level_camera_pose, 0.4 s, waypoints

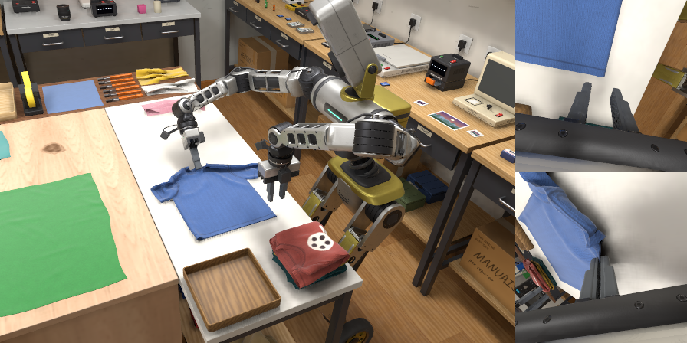R -157 885 1247, 30 72 -62, -22 69 69, 2. L 98 822 1025, 0 100 0, 90 0 43, 29. Base. Camera 1767, 3 58 81, 100 -5 0
R461721562530572438478569569002 L525705506500600500590500543029 B500500500

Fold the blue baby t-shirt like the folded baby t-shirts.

R461721562530572438478569569000 L525705506500600500590500544029
